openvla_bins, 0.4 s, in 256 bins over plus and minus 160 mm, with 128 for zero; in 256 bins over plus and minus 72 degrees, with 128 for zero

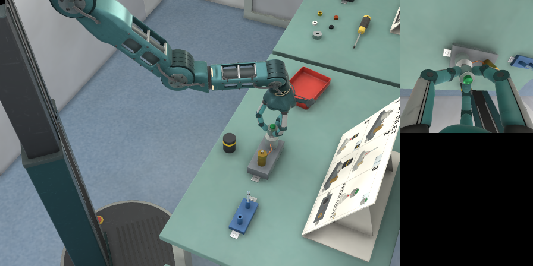R 229 -15 1558, -9 77 63, -66 43 -62, 25, tips 0 -20 151, 18 10 152, -18 11 152. Base. Camera 1272, -5 -66 -75

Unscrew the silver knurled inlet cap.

127 128 128 124 75 69 18 128 128 128 128 128 128 128 128 128 128 128 128
